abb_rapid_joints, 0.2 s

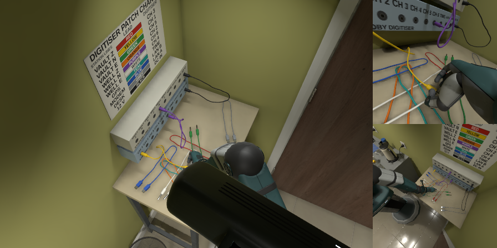R joints -54 50 113 -25 39, 363 480 873, -20 37 -91, 91 41 -3, 12, tips 18 28 107, 17 66 108, 7 44 74. Torso joints 713. Base. Camera -107 192 2004, 49 29 -82, 46 -89 -4
MoveAbsJ [-54.4,49.7,113.2,-24.8,39.0], vmax, fine, tool0;
g_MoveTo 12.1;
Set_thumb [18.0,27.7,106.9];
Set_index [17.4,65.9,108.1];
Set_middle [6.6,43.6,73.6];
Set_torso [712.6];
Set_base [0.0,0.0,0.0];

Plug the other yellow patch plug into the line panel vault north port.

MoveAbsJ [-54.8,52.4,111.8,-28.2,38.6], vmax, fine, tool0;
g_MoveTo 12.2;
Set_thumb [17.8,27.3,106.2];
Set_index [17.4,65.9,108.0];
Set_middle [6.6,44.3,73.1];
